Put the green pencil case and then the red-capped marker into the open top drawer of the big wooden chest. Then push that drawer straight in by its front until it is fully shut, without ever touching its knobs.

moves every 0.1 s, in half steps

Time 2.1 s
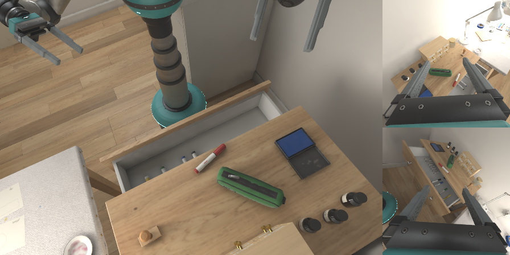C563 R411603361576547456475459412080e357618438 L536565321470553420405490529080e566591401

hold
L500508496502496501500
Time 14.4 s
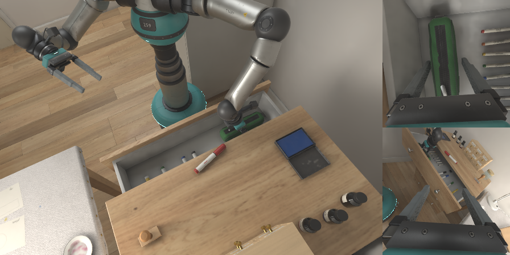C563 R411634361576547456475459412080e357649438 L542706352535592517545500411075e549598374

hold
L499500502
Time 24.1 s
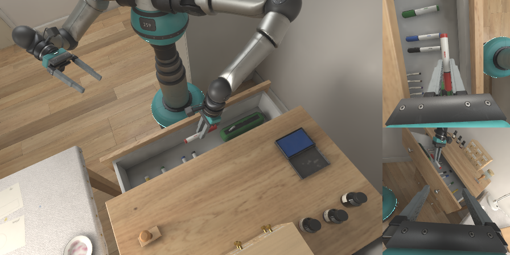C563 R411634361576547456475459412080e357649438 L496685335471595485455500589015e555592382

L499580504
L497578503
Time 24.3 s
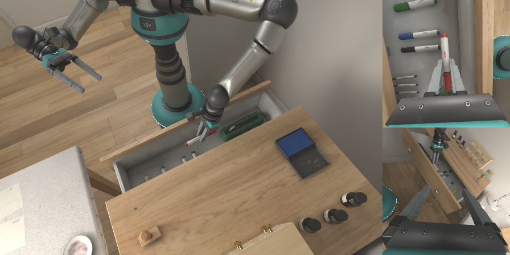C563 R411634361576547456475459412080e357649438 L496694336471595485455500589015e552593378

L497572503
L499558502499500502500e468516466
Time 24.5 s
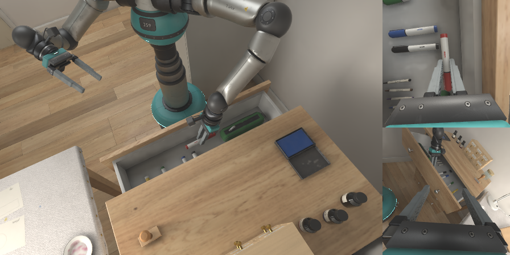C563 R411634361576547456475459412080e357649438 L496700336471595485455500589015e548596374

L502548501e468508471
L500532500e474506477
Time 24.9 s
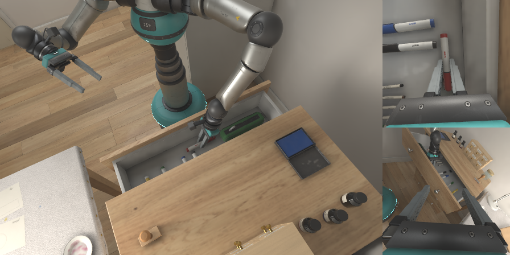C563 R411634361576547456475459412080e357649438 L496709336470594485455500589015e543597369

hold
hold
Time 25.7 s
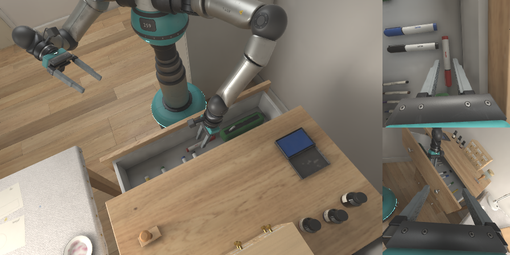C563 R411634361576547456475459412080e357650438 L496702336470594485455500589031e547593373

L489406496500496500500
L482402495500494500500
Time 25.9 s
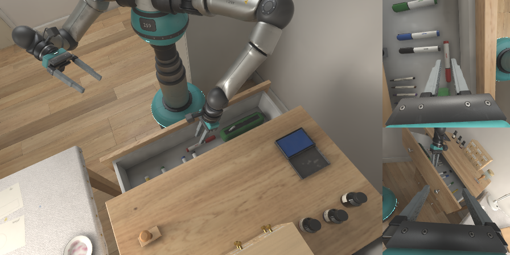C563 R411634361576547456475459412080e357650438 L495694335470594484454500589023e550589377

L476404495500492500500
L474408496499490502500
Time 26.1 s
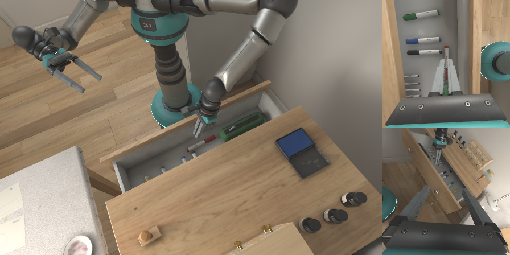C563 R411634361576547456475459412080e357650438 L492681335471594483451500587001e551584380

L465424508499490502500
L455444523499490502500
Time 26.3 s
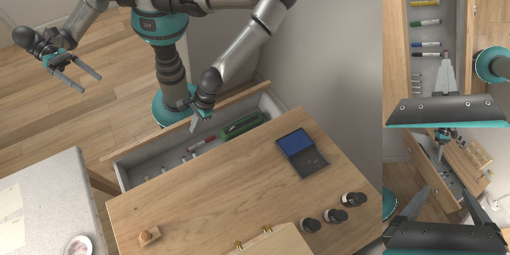C563 R411634361576547456475459412080e357650438 L490673335470594482449500586000e551580383

L441466542499490502500
L436486555497490501500
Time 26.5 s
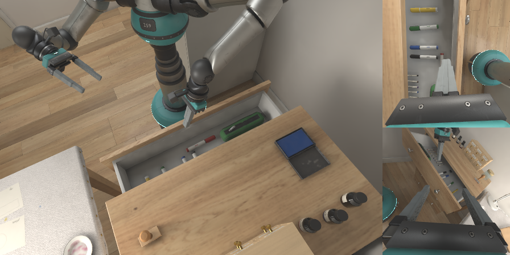C563 R411634361576547456475459412080e357650438 L482668340471593480445500583000e547575382

L439506560497488501500e452466475
L444522556499488504500
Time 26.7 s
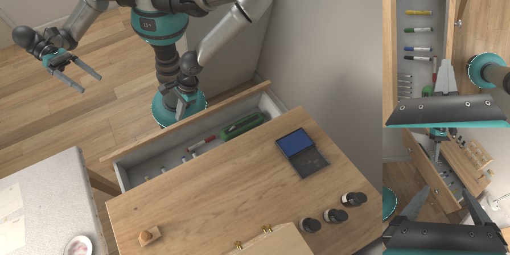C563 R410634361576547456475459412080e357649438 L476668346472593478442502581000e542570380

L460546543500486504500
L477566527500486504500
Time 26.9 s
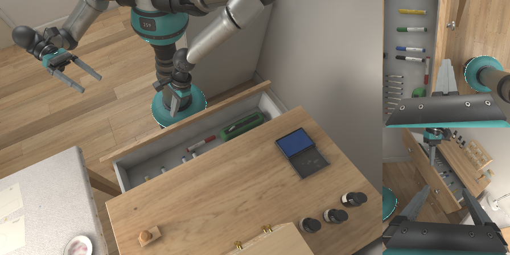C563 R411634361576547456475459412080e357649438 L472670350471593476439501579000e538573375

L489582513498484506500
L499588502496484505500
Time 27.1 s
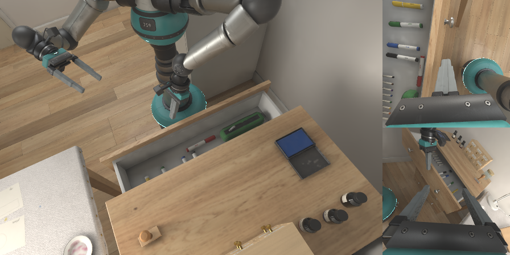C563 R411634361576547456475459412080e357649438 L470681353472592474433500575000e538582370

L507576492497486503500
L511554483499490504500
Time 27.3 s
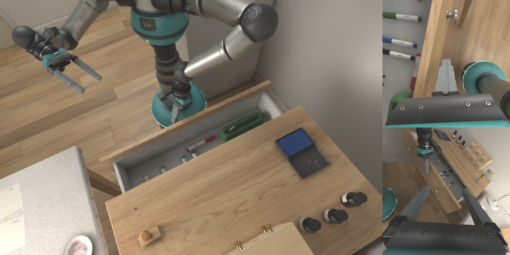C563 R411634361576548456475459412080e357649438 L470690352472592471429501571000e538591367

L514530473
L517512468
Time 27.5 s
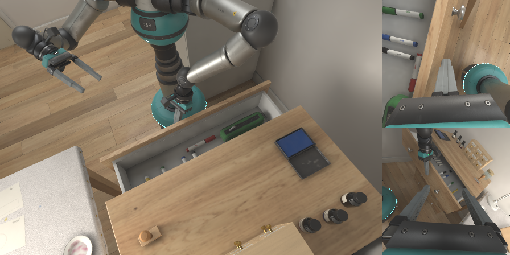C563 R411634361576548456475459412080e357649438 L472693349472591471428500569000e539594367

L513502471e499486502
L514502469
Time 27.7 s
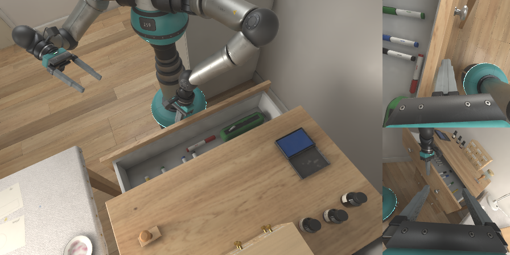C563 R410634362576547456475459412080e357649438 L472694348471591472428498570000e539593367

hold
L510502478
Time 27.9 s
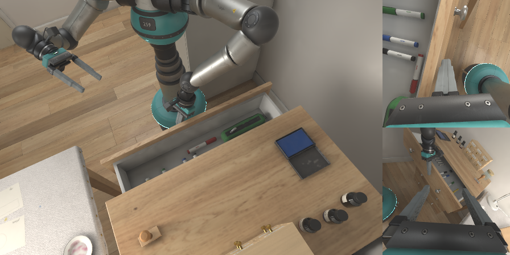C563 R411634362576547456475459412080e357649438 L473694346471591472428498570000e539592367

hold
hold
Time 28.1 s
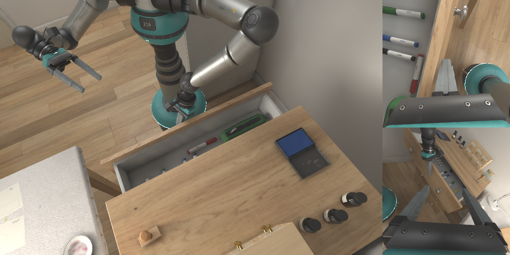C563 R410634362576547456475459412080e357649438 L473694346471591472429498570000e539592367

L511502476496492499500
L516502463494486500500
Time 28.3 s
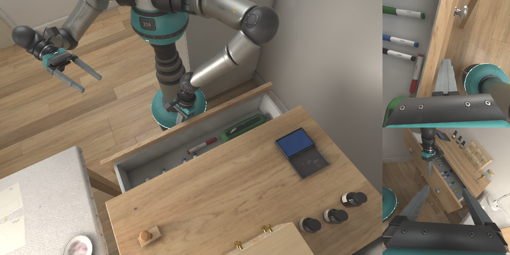C563 R410634362576547456475459412080e357649438 L473694346471591472428498570000e539592367

L525502445492480499500
L532502433489476500500
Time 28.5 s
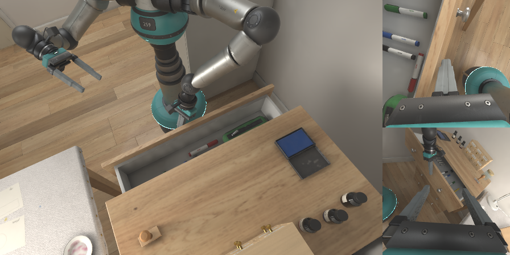C563 R410634362576547456475459412080e357649438 L475694342472591469424499565000e541593368

L538502423489472502500e510510506
L543502416487468501500e500502500
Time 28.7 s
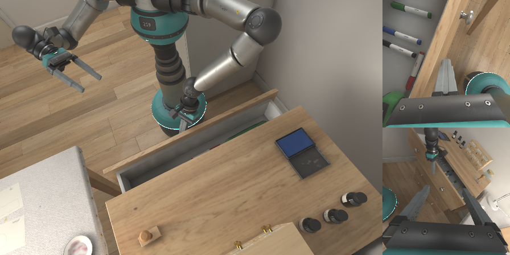C563 R410634362576547456475459412080e357649438 L478694336473589464418499558000e542594368

L544502412487466501500e497504497
L545500415489466502500e499510497
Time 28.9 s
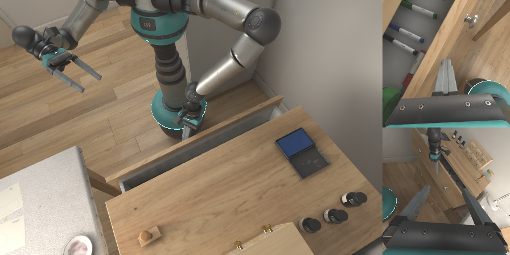C563 R410634362576547456475459412080e357649438 L482694328476587458412500548000e541594368

L545500416489466502500e495506496
L545500421489468500500e490504492
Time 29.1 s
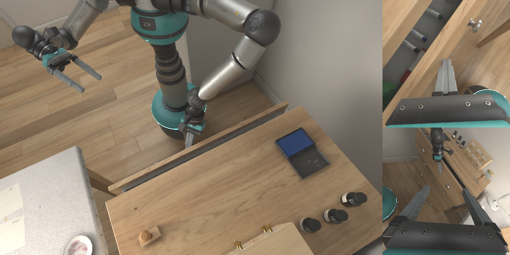C563 R410634362576547456475459412080e357649438 L484694322479586454409499541000e541595368

L542500428489474500500e490506492
L541500438492480499500e493500495
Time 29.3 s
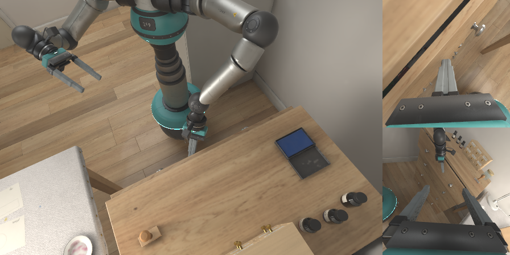C563 R410634362576547456475459412080e357649438 L488694314483584449405499530000e540596367

L533500453494486498500e493500495
L529498462e493500495
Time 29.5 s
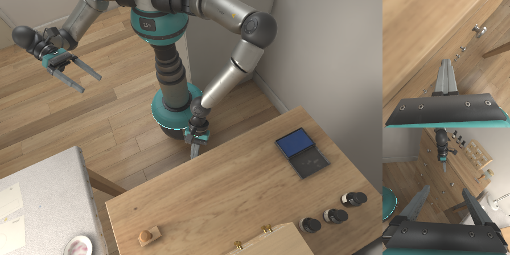C563 R410634362576547456475459412080e357649438 L490694309484583447404499526000e539596366

L526498471497494497500e498496499
L521500478497494497500e498498499
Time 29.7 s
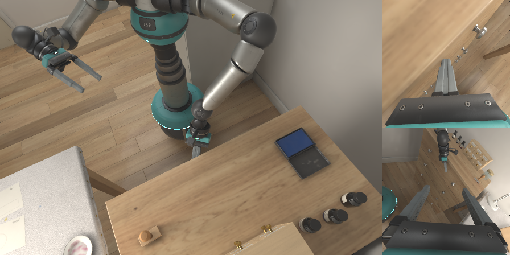C563 R410634362576547456475459412080e357649438 L491694307484583447403498526000e538595366

L520500482
hold
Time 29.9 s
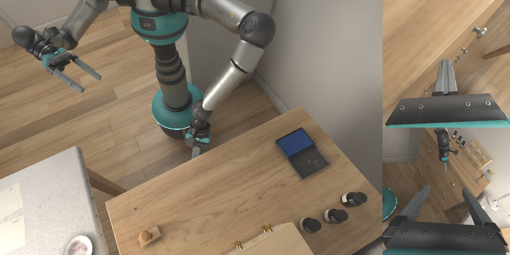C563 R410634362576547456475459412080e357649438 L491694307484584447403498526000e538595366

hold
L514496497
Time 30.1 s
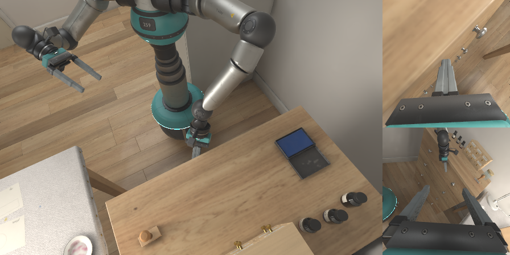C563 R410634362576547456475459412080e357649438 L491694307484583447403498526000e538595366

L506492513
L497484535
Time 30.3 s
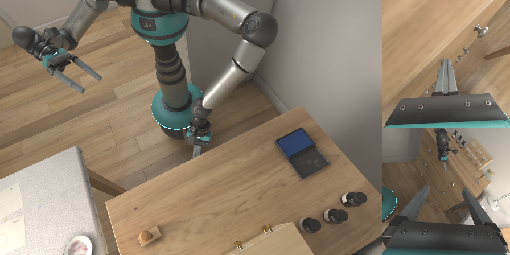C563 R411634361576547456475459412080e357649438 L492693309486583446403500524000e539595366

L481476555498498499540
L482468559500500500540
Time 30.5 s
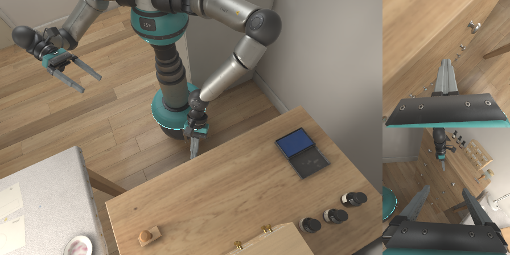C563 R411634361576547456475459412080e357649438 L490691314487583445403500523000e542595368

L486460559500500500540
L492458555501500498540
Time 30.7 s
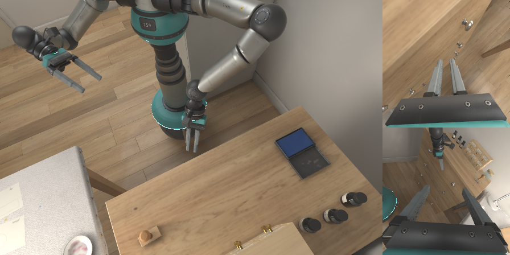C563 R411634361576547456475459412080e357649438 L489686320486583445403500524016e545594371

L494460549501500498540e517480522
L494468538500500500540e513482516
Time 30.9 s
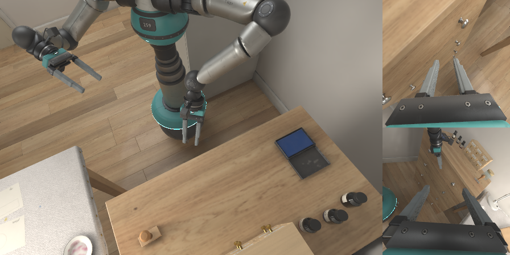C563 R411634361576547456475459412080e357649438 L487681327487583445403500524039e547591373

L496478528500500500540e508490512
L499488515500500500536
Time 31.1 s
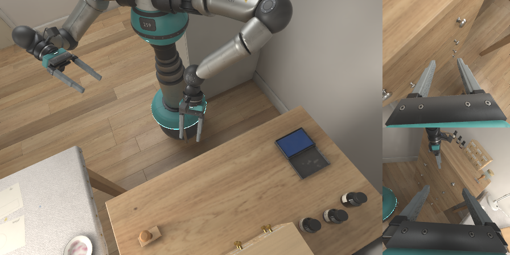C563 R411634361576547456475459412080e357649438 L487679330487583445403500524057e548590375

hold
hold
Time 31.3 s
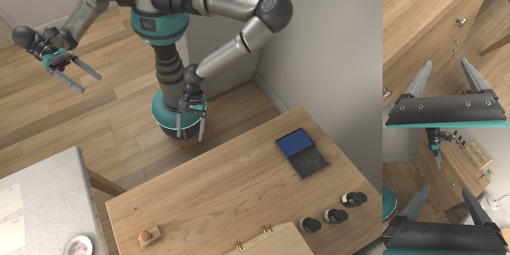C563 R411634361576547456475459412080e357650438 L487679330487583445403500524075e549590375

hold
hold
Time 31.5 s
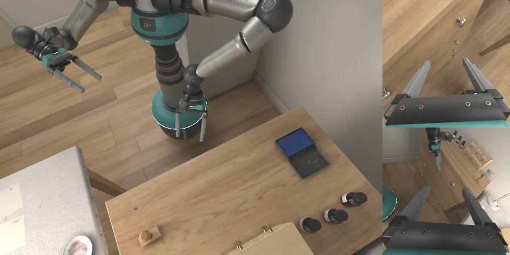C563 R411634361576547456475459412080e357649438 L487679330487583445403500524079e548590375

hold
hold
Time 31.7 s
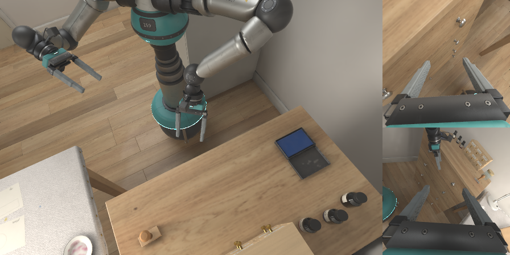C563 R411634361576547456475459412080e357649438 L487679330487583445403500524079e548590375

hold
hold
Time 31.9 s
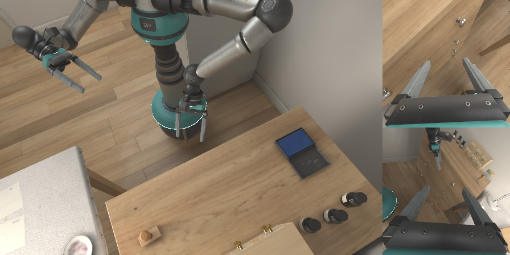C563 R411634361576547456475459412080e357649438 L487679330487583445403500524079e548590375

hold
hold
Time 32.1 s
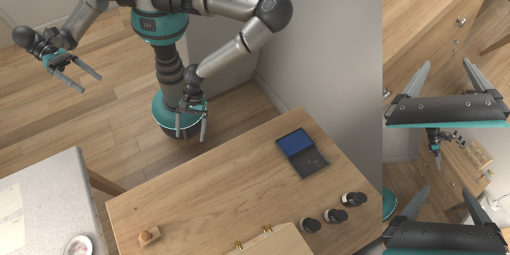C563 R411634361576547456475459412080e357649438 L487679330487583445403500524079e548590375

done
